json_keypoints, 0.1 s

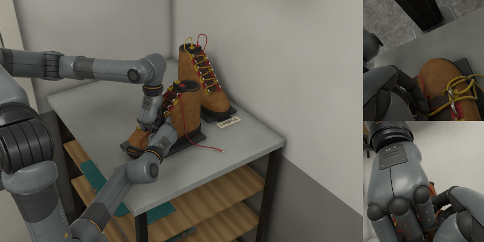R 554 -8 110, 43 82 -36, 82 -20 54, 3, tips 17 33 107, 25 60 109, 6 44 75, -13 40 67. L 552 7 113, 49 6 -87, 82 29 49, 0, tips 16 -38 107, 24 -52 109, 6 -45 64, -13 -42 57. Base. Camera -100 -944 951, 51 64 -58, 78 -62 0
{"right": {"points": [502.3, -107.0, 153.7, 545.2, -5.8, 104.3, 563.7, -10.2, 116.4], "thumb": [17.1, 32.9, 107.4], "index": [25.2, 60.4, 108.9], "middle": [5.6, 43.6, 74.9], "ring": [-13.1, 40.1, 66.9]}, "left": {"points": [492.7, 0.2, 216.7, 560.2, 10.4, 117.6, 543.8, 4.6, 107.8], "thumb": [16.3, -37.9, 106.9], "index": [24.3, -51.8, 109.1], "middle": [5.6, -44.6, 63.5], "ring": [-13.5, -42.0, 56.8]}, "base": [0.0, 0.0, 0.000]}

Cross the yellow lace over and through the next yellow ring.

{"right": {"points": [502.7, -106.9, 153.4, 546.7, -6.0, 104.7, 563.1, -9.9, 115.5], "thumb": [17.1, 35.9, 107.4], "index": [25.2, 57.4, 108.9], "middle": [5.6, 42.7, 74.5], "ring": [-13.3, 40.0, 67.0]}, "left": {"points": [492.9, -0.2, 216.6, 560.4, 10.0, 117.4, 543.9, 4.2, 107.6], "thumb": [18.2, -43.6, 103.9], "index": [23.4, -45.3, 105.1], "ring": [-13.2, -41.2, 57.3]}}
